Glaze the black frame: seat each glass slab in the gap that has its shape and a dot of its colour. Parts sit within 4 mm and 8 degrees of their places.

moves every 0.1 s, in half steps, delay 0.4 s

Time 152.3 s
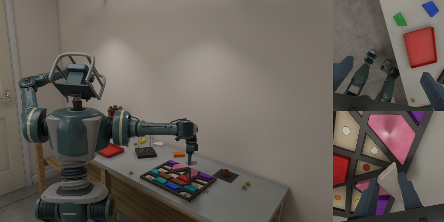C515 R546676599501600500513500599032e529599529 L357602656500600500592500538110e306569606

R492518498500492500500
R497508498500498500500
hold
hold
hold
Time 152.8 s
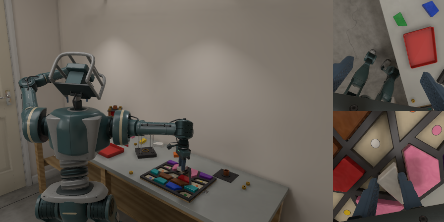C515 R534683593500600500467500594032e527597525 L357602656500600500592500538110e306569606

R501500503500498500500
R502502504500496500500
R501508503
R500516500
R500518500
R500514500
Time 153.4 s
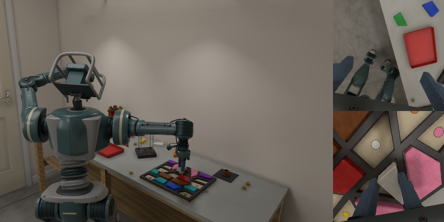C515 R534684593500600500466500594032e527597525 L357602656500600500592500538110e306569606

hold
hold
hold
R500500500500500500510
R500500500500500500504
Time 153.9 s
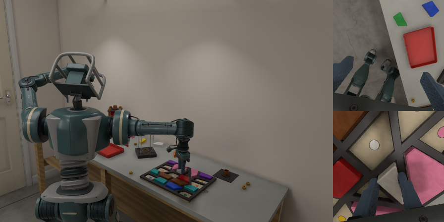C515 R534688593500600500465500594032e528598527 L357602656500600500592500538110e306569606

hold
hold
R500496500
R500488500
R501476503
R500464507
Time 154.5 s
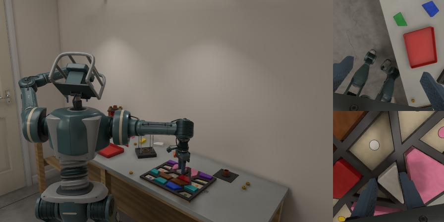C515 R534688593500600500465500594036e528598527 L357602656500600500592500538110e306569606

R501462526500502500500
R499470551500506500500
R499482579500510500500
R499492602498514499500
R498500618498514499500
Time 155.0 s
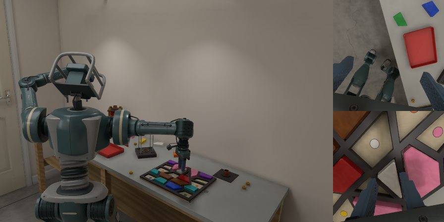C515 R534683594500600500465500594036e527597526 L357602656500600500592500538110e306569606

R497502627501516498500
R497502627501516498500
R497500627501516498500
R498500623501516498500
R499502617501514498500
